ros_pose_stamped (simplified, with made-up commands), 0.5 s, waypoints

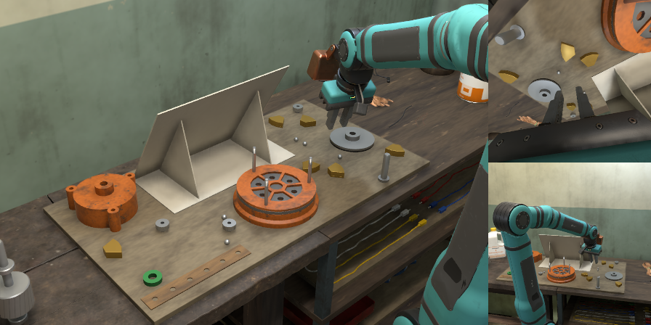R 518 -205 131, 32 -12 -94, 34 94 0, 25. Camera -311 791 841, 64 -55 -54, -65 -76 0
pose: {position: {x: 0.5183, y: -0.2051, z: 0.1313}, orientation: {x: 0.170, y: 0.970, z: -0.030, w: 0.170}}
gripper: {position: 0.0248}

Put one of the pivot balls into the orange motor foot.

pose: {position: {x: 0.6249, y: -0.2146, z: 0.0628}, orientation: {x: 0.171, y: 0.969, z: -0.029, w: 0.175}}
